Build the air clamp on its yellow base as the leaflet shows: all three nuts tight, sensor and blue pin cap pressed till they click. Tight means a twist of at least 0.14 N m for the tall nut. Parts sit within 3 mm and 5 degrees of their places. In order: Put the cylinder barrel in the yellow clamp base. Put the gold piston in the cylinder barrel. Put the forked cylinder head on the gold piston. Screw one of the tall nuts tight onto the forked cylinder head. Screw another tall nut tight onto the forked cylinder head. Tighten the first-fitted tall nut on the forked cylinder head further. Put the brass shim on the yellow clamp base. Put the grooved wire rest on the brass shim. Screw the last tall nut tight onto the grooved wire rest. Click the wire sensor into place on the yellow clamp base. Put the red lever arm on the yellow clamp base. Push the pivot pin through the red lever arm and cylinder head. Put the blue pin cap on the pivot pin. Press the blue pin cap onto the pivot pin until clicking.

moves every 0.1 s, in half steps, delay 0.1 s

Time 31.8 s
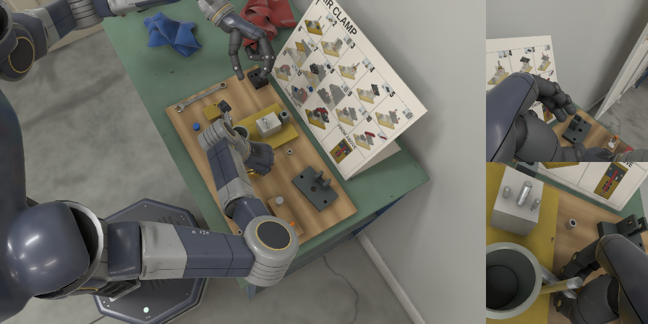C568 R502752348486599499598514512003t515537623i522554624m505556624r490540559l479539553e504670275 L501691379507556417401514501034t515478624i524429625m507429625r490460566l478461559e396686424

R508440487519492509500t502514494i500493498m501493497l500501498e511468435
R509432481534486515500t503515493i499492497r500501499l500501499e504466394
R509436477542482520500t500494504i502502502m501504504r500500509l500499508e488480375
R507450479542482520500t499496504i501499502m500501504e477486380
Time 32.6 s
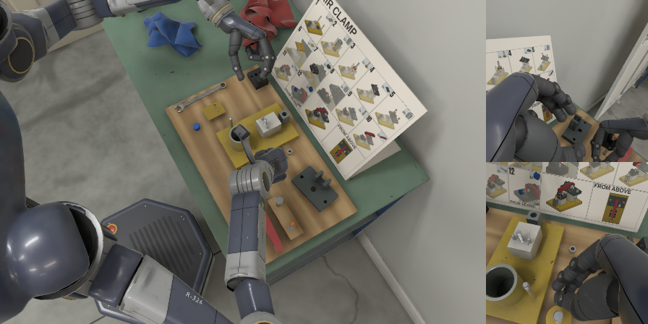C568 R504732343463584539589521540000t515541624i524551625m506552626r490541566l478539560e499662237 L501690378507556418401514501034t515478624i524429625m507429625r490460566l478461559e396686424

Rt503526488i497487495m499487493
R498498500t502519492i497490496m499491495
R493492491499502494500t501511495i498495497m500496497
R486486482496506487500t500493500i499507500m501510501r500500501l500500501
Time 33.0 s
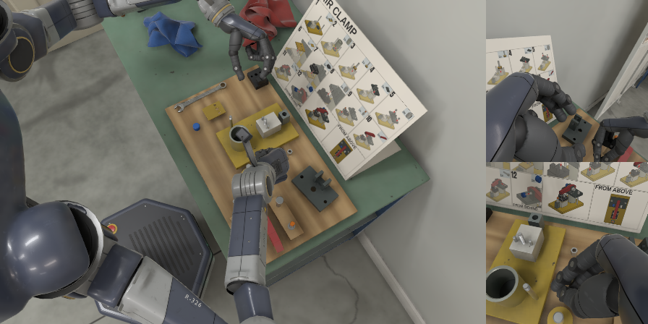C568 R504731343463584540589520541000t515547623i525550625m504547624r490541563l479539557e498662235 L501691378507556418401514501034t515478624i524429625m507429625r490460566l478461559e396686424

R477482473489510478500t499479501i501516501m501519501r500500502l500500502
R474480468486516470500t499477502i501517501m500520502
R479482475488516470500i500514500r500500502l500500502
R484490486491512477500l500500501
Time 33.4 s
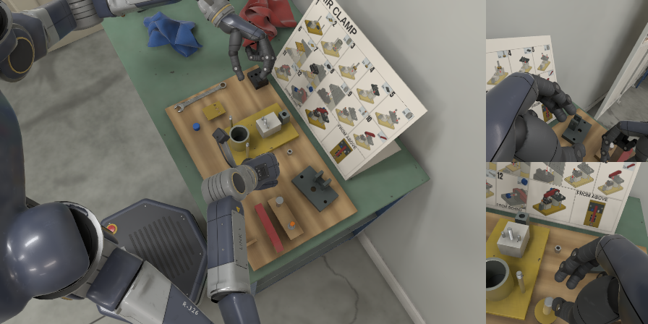C568 R501728337482592536595507531023t515528624i525566626m506566625r490540565l479539559e495667233 L500691378507556418401514501034t515478624i524429625m507429625r490460566l478461559e396686424

R491498493494506487500t500498500m500502500
Ri499500500m501500499
R496500497500500500500
hold
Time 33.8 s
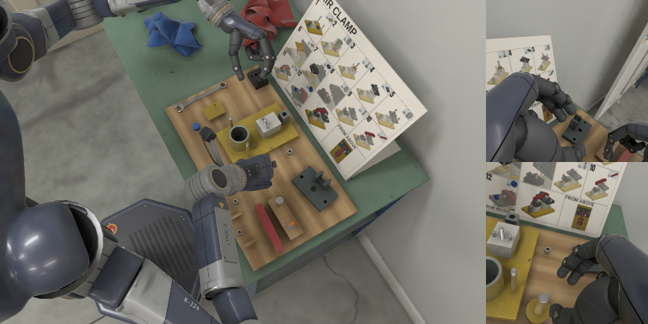C568 R500727336491594533596500527031t515524624i524570626m506570625r490540566l479539560e495670235 L501691378507556417401514501034t515478624i524429625m507429625r490460566l478461559e396686424

R498500500
R497514506e503506510
R494534511e502518516
R492544515e497528520
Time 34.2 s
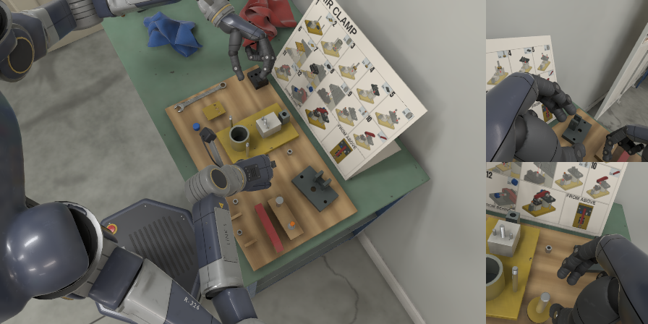C568 R499730336491594533596500527031t515524624i524569626m507569625r490540566l479539560e495671235 L500691378507556418401514501034t515478624i524429625m507429625r490460566l478461559e396686424

R492544515e495530520
R494538511e496526516
R495528509e496520512
R495514505e497512508
